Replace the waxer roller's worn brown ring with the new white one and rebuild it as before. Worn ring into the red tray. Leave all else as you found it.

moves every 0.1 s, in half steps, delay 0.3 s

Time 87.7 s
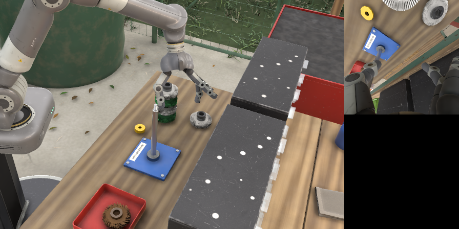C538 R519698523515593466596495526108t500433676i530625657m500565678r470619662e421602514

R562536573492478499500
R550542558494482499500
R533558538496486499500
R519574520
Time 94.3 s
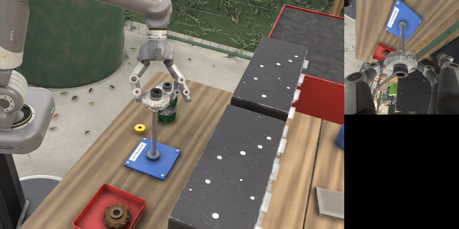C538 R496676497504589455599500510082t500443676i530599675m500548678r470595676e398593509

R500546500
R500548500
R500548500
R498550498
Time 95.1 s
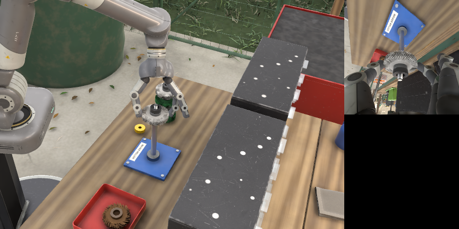C538 R496694497504589455599500510082t500444676i530599675m500549678r470595676e403594510

R498578498
R498582498
R500582498
R500580498
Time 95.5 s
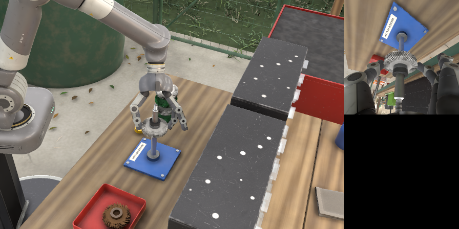C538 R496708497504589455599501510082t500444676i530599675m500549678r470595676e409596511

R498574498
R498558498e532516498
R500542498
R500530498
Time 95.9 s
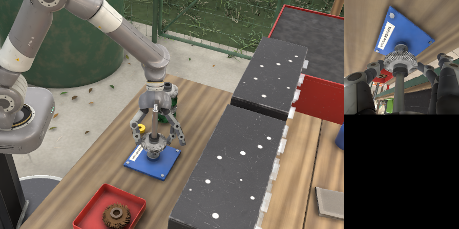C538 R496726497504589455599501510082t500444676i530599675m500549678r470595676e418600513

R498520498
hold
R500502498
hold
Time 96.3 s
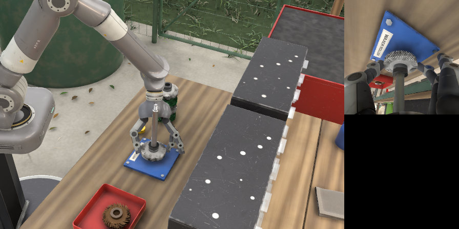C538 R496735497504589455599501510082t500444676i530599675m500549678r470595676e424604513

hold
Rt500523497m500466493
R500498498t500508500m500488499
Rt500499500m500501500
Rt500498500m500502500
Rt500497500m500502500
R500496500t500496501m500503500
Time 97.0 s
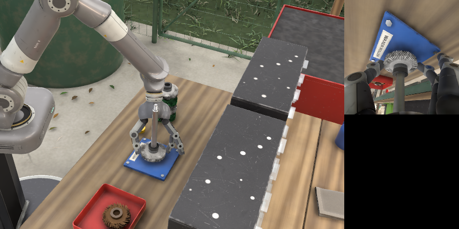C538 R496736497504589455599500510083t500443676i530599675m500550678r470595676e424604513

R500482500t500488500i500512492m500514500r500514493
R500462500t500489500i500519488m500512500r500520489
R500440500t500493499i500519487r500522486
R500426500t500498499i500513490r500515489
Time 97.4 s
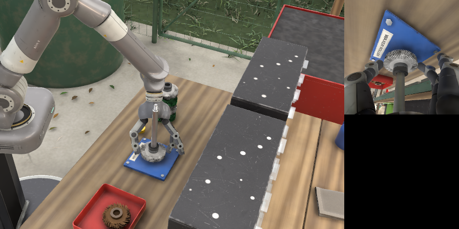C538 R496735497504589455599500510091t500439677i530599675m500554678r470595676e424604513

R498420500t500502499r500510492
R500418500t500503500i500505496r500506495
R500416502r500504497
R500418502i500505496
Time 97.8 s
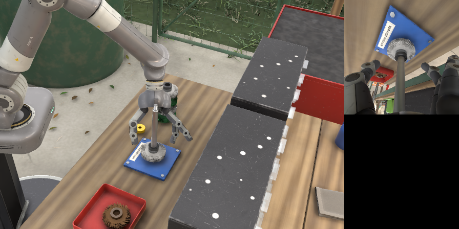C538 R496721497505589455599500510110t500430676i530618663m500564678r470619661e417600512

R500418500i500504496r500501499
R500418498
R500418500
R500418500r500503497
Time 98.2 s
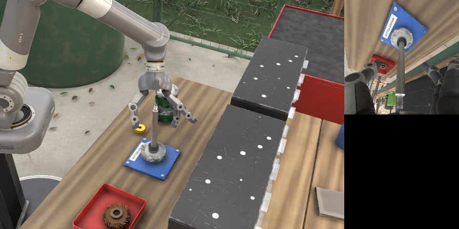C538 R496703497505589455599500510108t500433676i530623659m500564678r470625657e408596510

R502424502498500500500
R503434508498498500500
R505456522500496500500
R505480536500492500500
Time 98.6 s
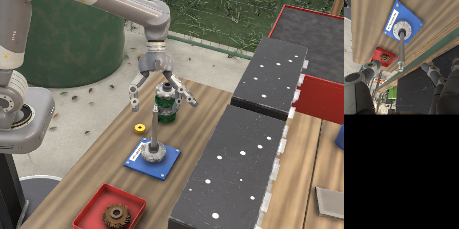C538 R496684497505589455599500510108t500433676i530624657m500564678r470622660e401593509

R509506555498486500500
R514526575498480500500
R516540595500476500500
R515544605500474500500
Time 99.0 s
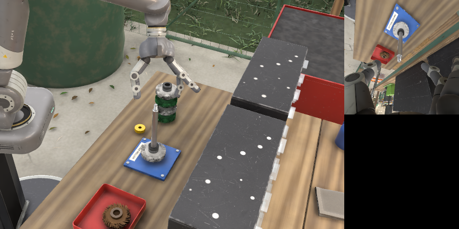C538 R497676503507589455599500515108t500433676i530625657m500564678r470622659e398592510

R516544609500474500500
R518544613502472500500
R518544609502472500500
R515542605502472500500
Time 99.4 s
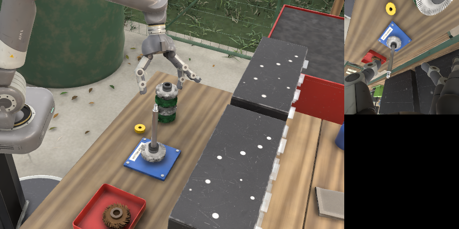C538 R501685524515589457594500533108t500433676i530625657m500564678r470622659e403594514

R514538591502476500500
R511530573502482498500
R508520549502486498500
R506512530500492500500
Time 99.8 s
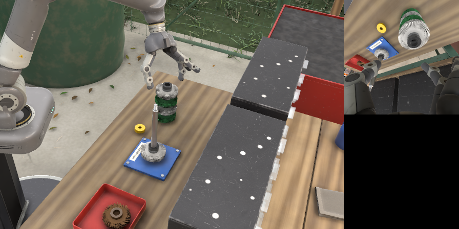C538 R504694548523589461585501552108t500433676i530625657m500564678r470622659e411598521

R504504512500496500500
hold
hold
R500500500
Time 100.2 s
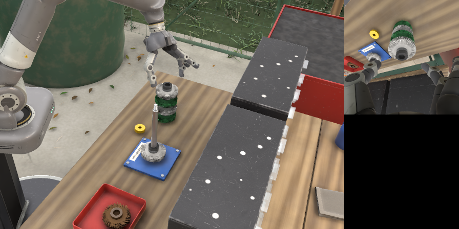C538 R506699558526589463581501559108t500433676i530625657m500564678r470622659e415601526

R500504500
R500516500
R500530498
R500544500
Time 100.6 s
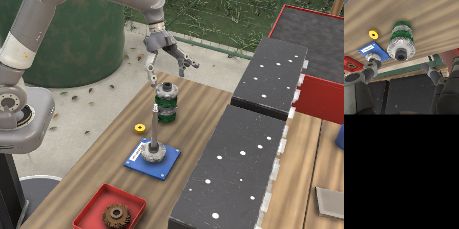C538 R506699558527589463580500559108t500433676i530625657m500564678r470622659e415601526

R500550500
R500552500
R500552500
R500552500
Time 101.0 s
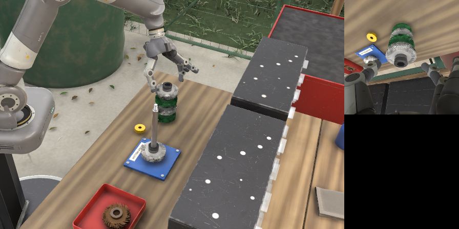C538 R506706558527589463581500559108t500433676i530625657m500564678r470622659e417602527

R500550500
R500540500
R500526500
R498512500
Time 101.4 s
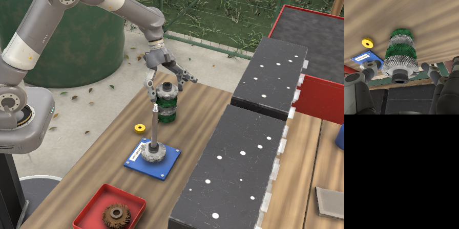C538 R506718558527589463581500559108t500433676i530625657m500564678r470622659e421605529

hold
hold
hold
R500500498t500504500m500495500r500502498
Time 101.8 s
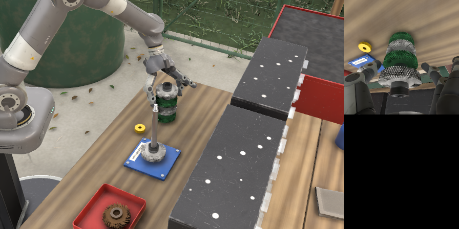C538 R506723558527589463580500559108t500433676i530625657m500564678r470622659e424607530

Rt500505500m500494500
Rm500494500
Rt500503500m500494500r500503497
Rt500502500m500494500
Rt500503500m500494500
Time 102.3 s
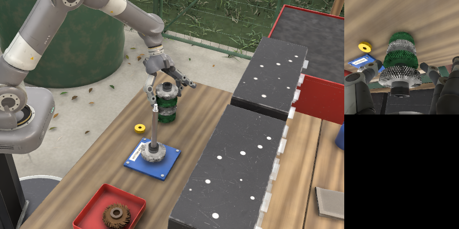C538 R506723558527589463580500559100t500436676i530625657m500560678r470621660e424607530

Rt500504500m500495500
Rt500504500m500495500
Rt500504500m500499500
R500500500t500499500
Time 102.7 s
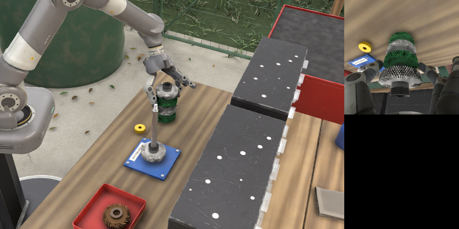C538 R506723558527589463580500559090t500439676i530625657m500553678r470621661e424607530

Rt500509500i500497503m500484499r500502498
Rt500520499i500493506m500468495r500499501
R500496500t500530496i500493506m500457489r500495504
R500482498i500492506r500493505
R499462496t500531495i500492506m500457488r500493505
R496448488500504500500i500492506r500492505
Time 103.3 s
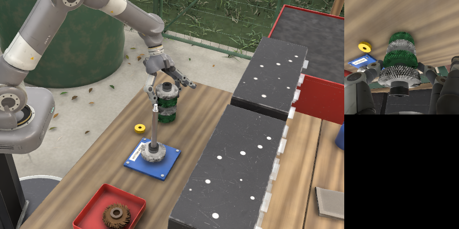C538 R506723558527589463580500559084t500442676i530622659m500549678r470619662e424607530

R495440476500508500500t500530496i500492505m500456488r500492505
R494432452500512500500i500492505r500492505
R491424431500518500500i500492505r500492505
R487418415500522500500i500492505
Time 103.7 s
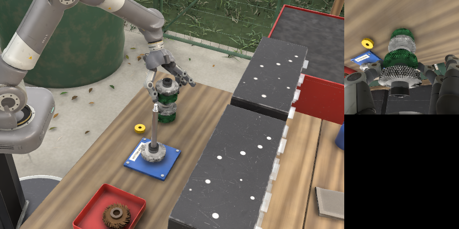C538 R506716557527589463581500558082t500443676i530612667m500549678r470611668e421605529

R485414411500524500500
R484412409500526502500
R486414407498526502500
R487416411498524500500
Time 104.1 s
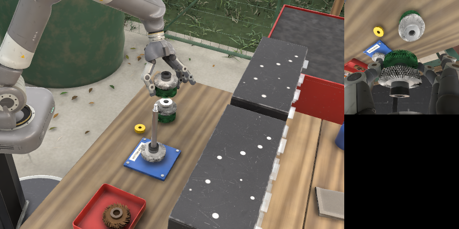C538 R504700543522589460588499548082t500443676i530602673m500549678r470601674e412599522

R487422415498522500500
R487442417498522500500
R488468419498520502500
R488494423498518502500
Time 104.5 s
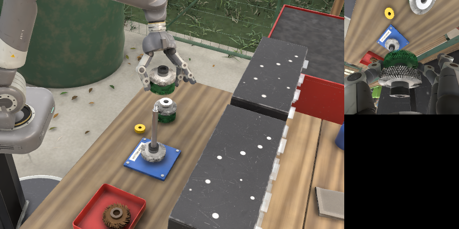C538 R500681523515589457595499531082t500443676i530599675m500549678r470600675e402594515

R489514429498516500500
R493518444500512500500
R495512464500508500500
R496504484
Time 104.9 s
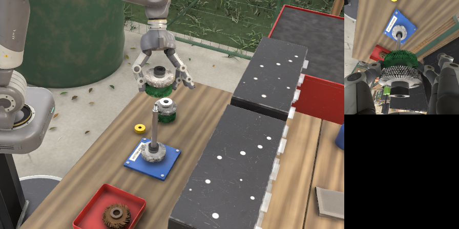C538 R497673505507589456599500517082t500443676i530599675m500549678r470600675e398593511

hold
hold
hold
R502514500
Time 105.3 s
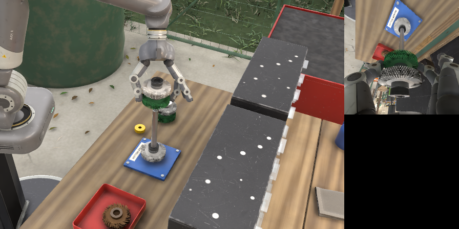C538 R496676497505589455599500510082t500443676i530599675m500549678r470600675e398592509

R502530500
R500542500
R500548500
R500552500
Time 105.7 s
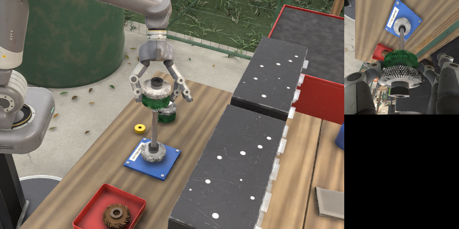C538 R496677497505589455599500510082t500443676i530599675m500549678r470600675e398592510

R500552500
R498552500
R500552500
R500552502
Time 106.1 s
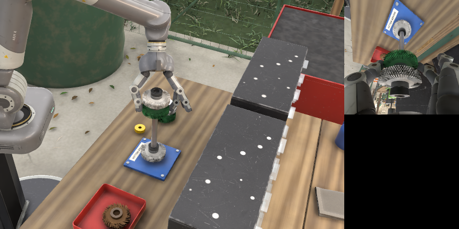C538 R496688496504589455599500510082t500443676i530599675m500549678r470600675e401593510

R500552502
R500552500
R498554500
R498564502e530514496
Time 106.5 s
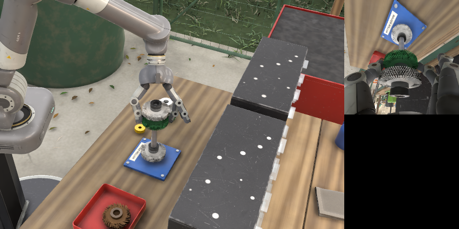C538 R496700496504589455599500510082t500443676i530599675m500549678r470600675e406595511

R500570502
R500564500
R500548502
R498532500
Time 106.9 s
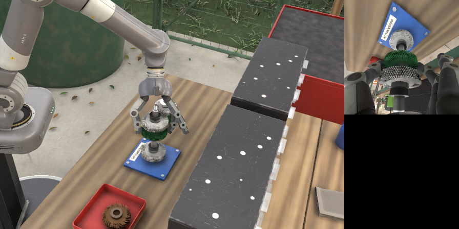C538 R496713496504589455599500510082t500443676i530599675m500549678r470600675e412597511

R500520500
R500508502
hold
hold
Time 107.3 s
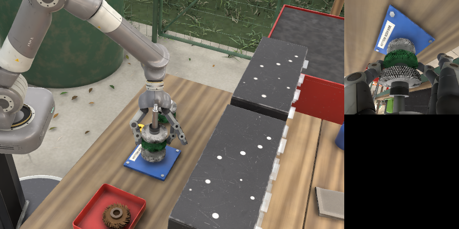C538 R496724496504589455599500510082t500443676i530599675m500549678r470600675e418600512

Rt500523498m500466493
Rt500508500m500488499
Rt500499500m500501500
Rt500498500m500502500
Rt500497500m500502500
R500498502t500496500m500503500
R498492516t500488500i500512492m500514500r500512493
R496484535t500491500i500515491m500513500r500518488
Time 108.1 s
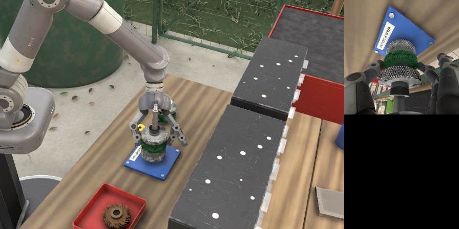C538 R496725497505589455599500510088t500441676i530599675m500552678r470600675e418601512

R495478553t500496500i500516489m500508500r500516489
R494476561i500514489r500509493
R494476565t500501500i500510491r500509493
R496476567502498500500i500507494r500505496
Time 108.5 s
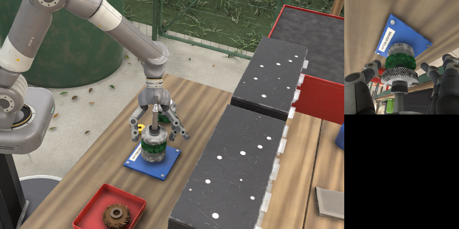C538 R496723502505589455599500510108t500432676i530611668m500564678r470613667e417600513

R501480568506492501500i500504497r500505496
R503484568510488503500r500504496
R512490575517482504500
R519496584523474505500r500504497
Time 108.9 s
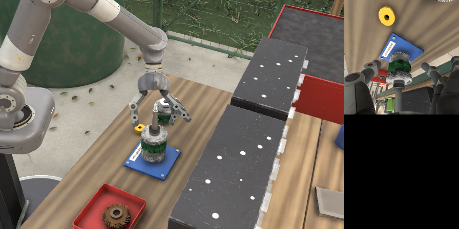C538 R495718517506590456599500512108t500433676i530623658m500564678r470621660e415600516

R530506595532464510500r500503497
R541512600538456513500r500503497
R542514589536458516500
R534512574532464514500
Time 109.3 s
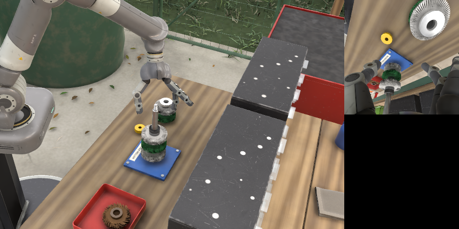C538 R498716535508595470596501529108t500433676i530625657m500564678r470623659e415600517

R525508551524474511500
R516504530515484506500
R508504513
R502502504502498502500
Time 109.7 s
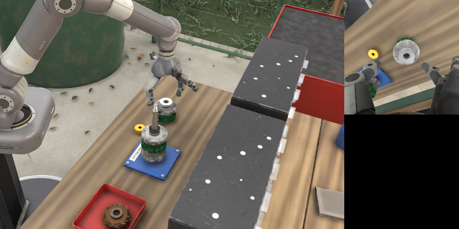C538 R505719554502600495583501555108t500433676i530625657m500564678r470624657e425605515

hold
hold
R500514500
R500532500
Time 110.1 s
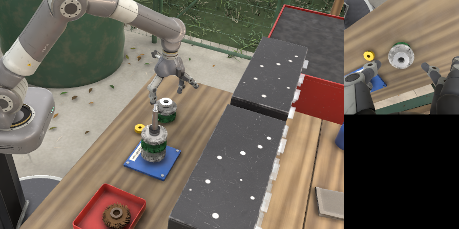C538 R507719557500600500580501560108t500433676i530625657m500564678r470624657e429607514

R500544500
R498548502
R498550502
R500552502
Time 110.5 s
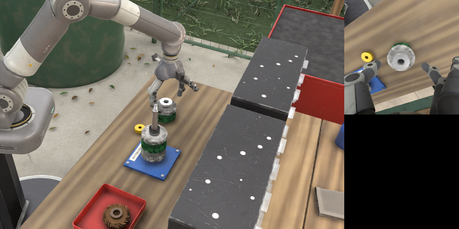C538 R507724557500600500580501560108t500433676i530625657m500564678r470624657e430608514

R498552500
R498548500
R500538500
R500524500
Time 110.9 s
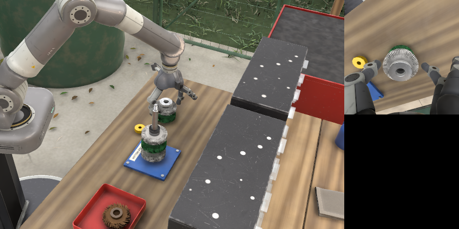C538 R507735557499600500580501560108t500433676i530625657m500564678r470624657e435612516

R500512500
hold
hold
hold
